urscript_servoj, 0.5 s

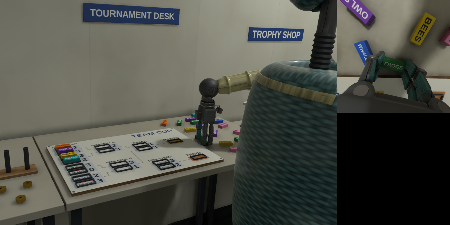R joints 109 63 63 119 92 77 -9, 634 -312 13, 1 0 -100, -89 45 0, 55. Torso joints 547. Base. Camera -266 729 545, 71 -64 -29, -66 -75 5
servoj([1.8994, 1.0945, 1.0936, 2.0775, 1.6096, 1.3357, -0.1585])
rq_move(130)
set_torso([0.547])
set_base([0.000, 0.000, 0.0000])

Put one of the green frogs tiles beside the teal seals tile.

servoj([1.9449, 1.0857, 1.1128, 2.0819, 1.6584, 1.3743, -0.1790])
rq_move(154)
set_base([0.000, 0.000, 0.0001])
